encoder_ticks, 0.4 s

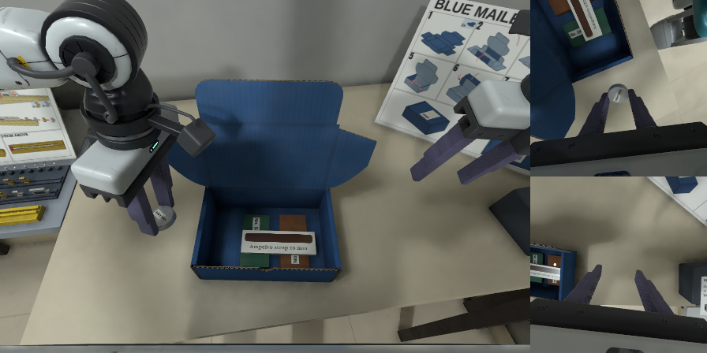R joints 95 72 -84 125 -87 89 55, 393 -286 961, 15 7 -99, -3 -100 -8, 69. L joints 93 40 -87 123 -82 101 -21, 335 167 935, -8 13 -99, -97 23 11, 40. Torso joints 336. Base. Head 0 54. Camera 143 0 1295, 59 0 -81, 0 -100 0
3131,2872,1090,3471,1062,3066,2671,69,3107,2508,1056,3450,1117,3197,1815,40,336,0,0,2048,2047,2662

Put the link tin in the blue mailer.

3131,2871,1091,3471,1063,3066,2671,69,3181,2228,929,3338,1112,3158,2075,31,336,0,0,2048,2047,2662
